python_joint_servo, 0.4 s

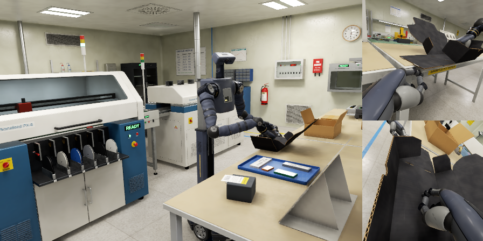R joints 28 25 -44 101 49 -69 -19, 478 -43 861, -1 0 -100, 44 90 0, 0, tips 33 78 94, 29 110 121, 5 40 64, -10 37 58, -22 37 54. L joints -12 33 9 73 117 -71 -59, 379 315 795, -2 -80 -60, -89 29 -35, 0, tips 33 -78 94, 29 -110 121, 5 -40 64, -10 -37 59, -22 -37 55. Torso joints 762. Base. Camera 1244 -1836 1428, -65 73 -19, 75 66 -3
right.servo_j([0.487, 0.438, -0.763, 1.763, 0.863, -1.196, -0.328])
right.gripper.move(0.000)
right.move_thumb(0.033, 0.078, 0.094)
right.move_index(0.029, 0.110, 0.121)
right.move_middle(0.005, 0.040, 0.064)
right.move_ring(-0.010, 0.037, 0.058)
right.move_little(-0.022, 0.037, 0.054)
left.servo_j([-0.211, 0.580, 0.165, 1.272, 2.036, -1.243, -1.022])
left.gripper.move(0.000)
left.move_thumb(0.033, -0.078, 0.094)
left.move_index(0.029, -0.110, 0.121)
left.move_middle(0.005, -0.040, 0.064)
left.move_ring(-0.010, -0.037, 0.059)
left.move_little(-0.022, -0.037, 0.055)
torso.move(0.762)
base.move(0.000, 0.000, 0.000)

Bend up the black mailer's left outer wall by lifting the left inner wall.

right.servo_j([0.501, 0.425, -0.784, 1.736, 0.841, -1.225, -0.320])
right.move_index(0.028, 0.103, 0.124)
left.servo_j([-0.223, 0.637, 0.157, 1.437, 2.011, -1.216, -0.982])
left.move_thumb(0.033, -0.078, 0.095)
torso.move(0.760)
